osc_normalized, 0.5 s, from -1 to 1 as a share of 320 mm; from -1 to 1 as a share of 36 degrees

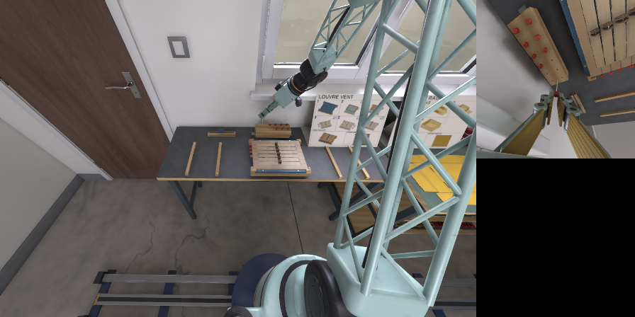R 844 65 164, 33 46 -82, -82 57 -1, 11. Base. Head 0 50. Camera 57 210 707, 64 0 -77, 0 -100 0

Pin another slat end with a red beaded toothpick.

[-0.149, 0.144, -0.032, -0.423, 0.262, 0.247, 1.00, 0.000, 0.000, 0.000, 0.000, 0.000]
